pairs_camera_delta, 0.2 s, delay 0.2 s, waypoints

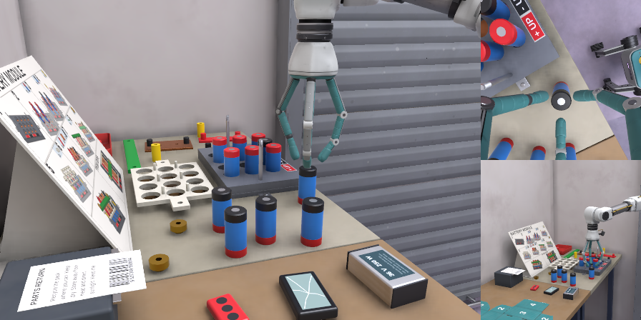R 124 -6 743, 0 95 31, 74 21 -64, 40, tips 0 -26 199, 23 13 199, -23 13 199. Base. Camera 320, -1 -95 -31

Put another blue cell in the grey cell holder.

position x=+0 y=+17 z=+6 rotation rx=-0.6 ry=+0.2 rz=-0.5 grip=-1 thumb thumb_x=+0 thumb_y=+1 thumb_z=-1 index index_x=+0 index_y=+0 index_z=+0 middle middle_x=+1 middle_y=-1 middle_z=+0 | base forward=+0 left=+0 turn_left=+0.0
